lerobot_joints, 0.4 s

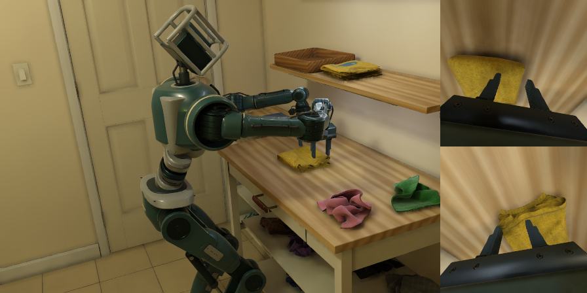R joints 81 21 -87 76 84 -79 -25, 543 -54 838, 6 15 -99, -98 19 -3, 49. L joints 69 19 -63 68 71 -92 -53, 567 89 841, 2 -17 -98, 99 -11 3, 53. Torso joints 328. Base. Camera -388 -1562 1524, 30 89 -33, 93 -35 -9
{"right_j1.pos": 81.1, "right_j2.pos": 20.8, "right_j3.pos": -87.0, "right_j4.pos": 75.9, "right_j5.pos": 84.2, "right_j6.pos": -78.8, "right_j7.pos": -24.7, "right_grip.pos": 45, "left_j1.pos": 69.1, "left_j2.pos": 18.9, "left_j3.pos": -63.4, "left_j4.pos": 68.3, "left_j5.pos": 70.8, "left_j6.pos": -92.2, "left_j7.pos": -53.1, "left_grip.pos": 48, "t1.pos": 327.8, "forward.pos": 0.0, "left.pos": 0.0, "turn_left.pos": 0.0}

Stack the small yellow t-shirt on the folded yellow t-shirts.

{"right_j1.pos": 80.7, "right_j2.pos": 15.8, "right_j3.pos": -85.8, "right_j4.pos": 65.2, "right_j5.pos": 88.2, "right_j6.pos": -81.4, "right_j7.pos": -37.7, "right_grip.pos": 48, "left_j1.pos": 69.3, "left_j2.pos": 17.6, "left_j3.pos": -63.0, "left_j4.pos": 65.0, "left_j5.pos": 71.6, "left_j6.pos": -93.4, "left_j7.pos": -51.1, "left_grip.pos": 48, "t1.pos": 327.8, "forward.pos": 0.0, "left.pos": 0.1, "turn_left.pos": 0.0}
